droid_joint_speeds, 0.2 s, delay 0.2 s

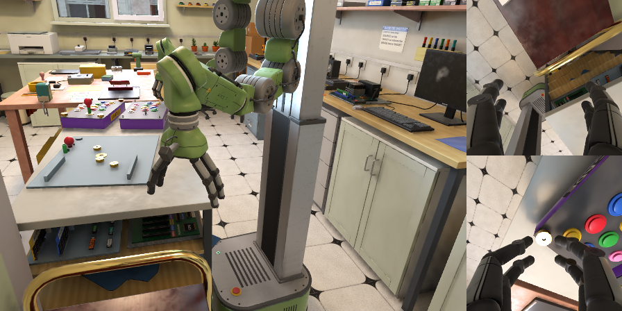R joints 63 -1 49 67 129 136 38, 298 -619 80, 6 -12 -99, 88 47 0, 34, tips 18 -25 147, 18 25 147, -18 25 147, -18 -25 147. L joints 38 -12 81 46 117 152 -140, 417 462 138, 0 0 -100, 79 -62 0, 126, tips 18 74 147, 18 -74 147, -18 -74 147, -18 74 147. Torso joints 754. Base. Camera 536 1050 494, -33 -85 -41, -94 34 3

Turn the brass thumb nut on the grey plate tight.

[0.06, -0.05, 0.30, -0.39, 0.18, 0.06, -2.07, 0.73, 0.000, 0.000, 0.000, 0.000, 0.000, 0.000, 0.000, 0.000, 0.000, 0.000, 0.000, 0.000, 0.00, 0.00, 0.00, 0.00, 0.00, 0.00, 0.00, 0.00, 0.000, 0.000, 0.000, 0.000, 0.000, 0.000, 0.000, 0.000, 0.000, 0.000, 0.000, 0.000, 0.000, 0.000, 0.000, 0.00]
